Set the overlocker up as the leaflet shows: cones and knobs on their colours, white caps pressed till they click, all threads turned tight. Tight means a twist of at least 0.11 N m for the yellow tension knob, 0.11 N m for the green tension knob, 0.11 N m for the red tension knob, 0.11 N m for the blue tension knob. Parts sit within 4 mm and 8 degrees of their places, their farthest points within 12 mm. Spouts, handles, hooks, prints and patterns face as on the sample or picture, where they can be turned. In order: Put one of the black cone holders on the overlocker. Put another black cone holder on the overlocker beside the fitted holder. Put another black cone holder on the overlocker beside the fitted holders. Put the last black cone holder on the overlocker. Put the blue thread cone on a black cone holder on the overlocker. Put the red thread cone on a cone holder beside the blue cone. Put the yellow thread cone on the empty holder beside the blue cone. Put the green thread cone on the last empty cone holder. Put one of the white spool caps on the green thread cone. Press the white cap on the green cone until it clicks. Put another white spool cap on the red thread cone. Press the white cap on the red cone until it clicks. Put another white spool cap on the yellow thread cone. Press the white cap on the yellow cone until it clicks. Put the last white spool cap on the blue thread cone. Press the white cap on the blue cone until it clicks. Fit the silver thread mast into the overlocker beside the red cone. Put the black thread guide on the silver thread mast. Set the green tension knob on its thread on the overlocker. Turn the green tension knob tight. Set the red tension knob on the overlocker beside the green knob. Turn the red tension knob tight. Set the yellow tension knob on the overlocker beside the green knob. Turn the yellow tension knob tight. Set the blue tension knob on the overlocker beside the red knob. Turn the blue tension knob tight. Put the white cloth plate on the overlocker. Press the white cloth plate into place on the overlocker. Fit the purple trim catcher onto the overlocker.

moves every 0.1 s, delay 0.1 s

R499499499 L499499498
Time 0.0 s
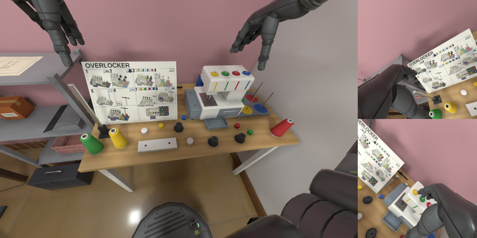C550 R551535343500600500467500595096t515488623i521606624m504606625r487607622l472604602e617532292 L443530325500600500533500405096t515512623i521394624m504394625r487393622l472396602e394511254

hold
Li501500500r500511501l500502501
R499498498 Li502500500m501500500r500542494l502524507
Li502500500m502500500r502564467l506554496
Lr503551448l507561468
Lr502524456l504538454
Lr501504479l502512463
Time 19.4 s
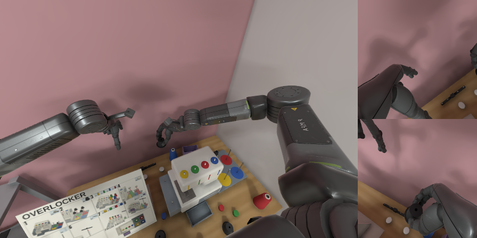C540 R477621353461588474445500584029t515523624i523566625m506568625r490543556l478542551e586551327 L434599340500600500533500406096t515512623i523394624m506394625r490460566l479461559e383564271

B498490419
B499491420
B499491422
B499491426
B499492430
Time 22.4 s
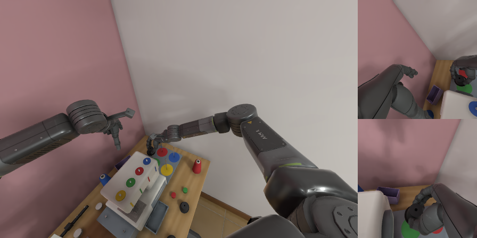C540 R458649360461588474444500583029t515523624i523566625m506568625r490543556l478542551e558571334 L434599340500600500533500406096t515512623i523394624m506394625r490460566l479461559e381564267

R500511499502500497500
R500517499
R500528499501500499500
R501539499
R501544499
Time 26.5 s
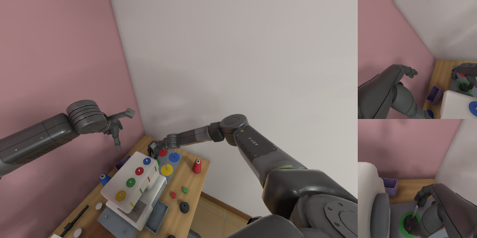C540 R458662360464591477444500583054t515512624i523581625m506581625r490540566l479539560e554581332 L434599340500600500533500406096t515512623i523394624m506394625r490460566l479461559e381564267

R510465487500495500500
R517466478501492499500
R523464471501489499500
R526463467501488499500
R526463467502488499500
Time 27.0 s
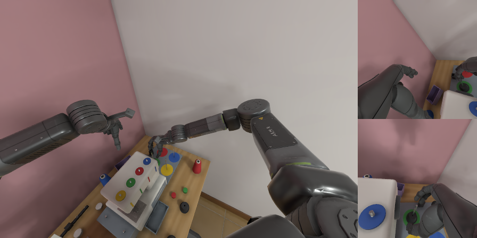C540 R468640348469591474433499574054t515512624i524581625m506581625r490540566l479539560e570562333 L434599340500600500533500406096t515512623i523394624m506394625r490460566l479461559e381564267

R527466466502487498500e524459494
R529471463501486498500
R531482460501485498500e525475489
R533495458502484498500e530495487
R532511459502484499500e530512487
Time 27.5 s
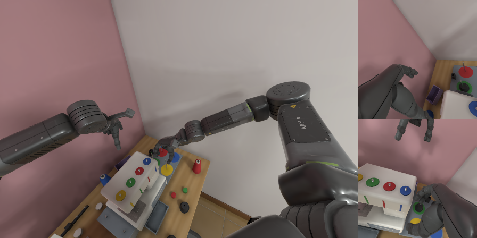C540 R484629328479594471416498554054t515512624i524581625m506581625r490540566l479539560e585549328 L434599340500600500533500406096t515512623i523394624m506394625r490460566l479461559e381565267

R529525463501486499500
R524537469501488498500
R519542474501490499500
R517547476501491499500
R517547477501492499500
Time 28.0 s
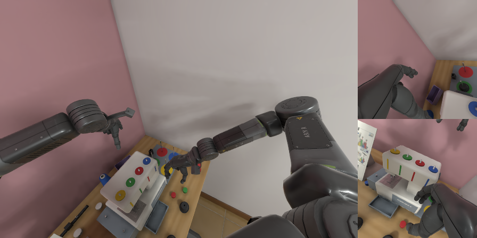C540 R497648312488595470406499535054t515512624i524581625m506581625r490540566l479539560e592561325 L434599340500600500533500406096t515512623i523394624m506394625r490460566l479461559e381564267

R518547477501492499500
R518546477501492499500
R516544478501492499500
R514542481502493499500
R509535488501496500500
